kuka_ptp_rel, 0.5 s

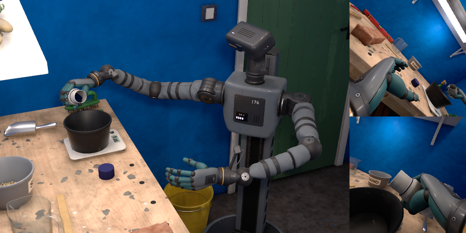R joints -31 73 71 78 84 -45 1, 415 -637 1045, 71 -6 -70, 60 -48 64, 19, tips 17 27 121, 21 66 122, 5 54 123, -12 59 121, -27 71 109. L joints 84 23 -99 73 50 21 123, 552 -125 975, -19 -98 2, -98 19 -10, 88, tips 15 5 124, 21 -99 125, 4 -99 126, -13 -98 122, -27 -96 106. Torso joints 595. Camera 1789 399 1868, -81 -35 -47, -39 92 0

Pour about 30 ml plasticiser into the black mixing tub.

R: PTP_REL {A1 0.03, A2 -0.05, A3 -0.02, A4 -0.10, A5 0.11, A6 0.01, A7 -0.19}
R: GRIP(3.5)
L: GRIP(88.5)
